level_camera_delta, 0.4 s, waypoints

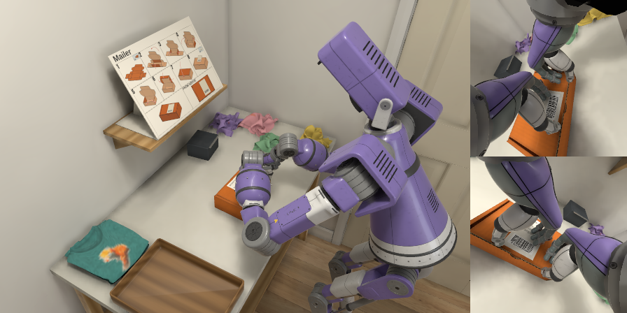R 123 1015 1081, 8 99 -6, -80 10 58, 15, tips 15 32 124, 21 62 125, 4 62 125, -12 63 122. L 70 1010 1026, 2 99 -14, 13 -14 -98, 58, tips 15 -9 124, 21 -83 125, 5 -81 125, -12 -85 122. Base. Camera 1875, 0 64 77, 100 -1 0

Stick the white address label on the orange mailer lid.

R500503500500500499502t500501500i501505502m500500500 L459501524500500500504t500500500i500499500m499494501r500500500
